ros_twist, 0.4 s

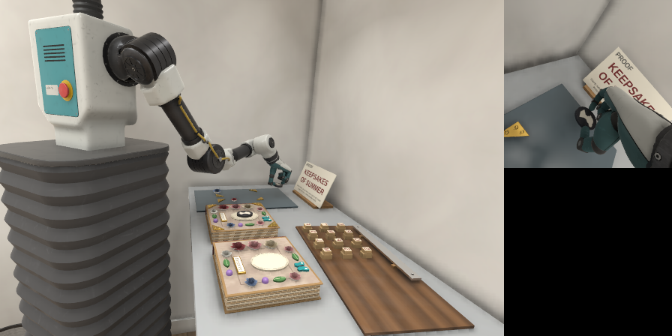R 605 -330 54, 0 0 -100, 86 -52 0, 22, tips 17 21 107, 17 71 108, 7 45 62, -10 42 56, -22 42 51. Base. Camera -488 -705 398, 88 41 -23, 43 -90 5

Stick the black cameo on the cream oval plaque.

twist: {linear: {x: -0.089, y: -0.104, z: 0.055}, angular: {x: 0.00, y: 0.00, z: 0.68}}
gripper: {position: 0.006}
thumb: {thumb_x: 0.000, thumb_y: 0.000, thumb_z: 0.000}
index: {index_x: 0.000, index_y: 0.000, index_z: 0.000}
middle: {middle_x: 0.000, middle_y: 0.000, middle_z: 0.000}
ring: {ring_x: 0.000, ring_y: 0.000, ring_z: 0.000}
little: {little_x: 0.000, little_y: 0.000, little_z: 0.000}
cmd_vel: {linear: {x: 0.000, y: 0.000}, angular: {z: 0.000}}
